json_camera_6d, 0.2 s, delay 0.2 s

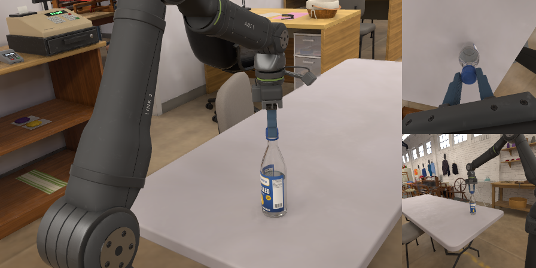R 174 -11 1122, 9 92 38, -9 39 -92, 30. Camera 672, -9 -92 -38
{"arm": {"position": [0.174, -0.011, 1.122], "rotation": [0.992, -0.046, -0.116, -0.089, 0.391, -0.916], "gripper": 0.030}}

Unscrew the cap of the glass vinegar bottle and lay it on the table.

{"arm": {"position": [0.174, -0.017, 1.120], "rotation": [0.972, -0.164, 0.171, 0.220, 0.357, -0.908], "gripper": 0.000}}
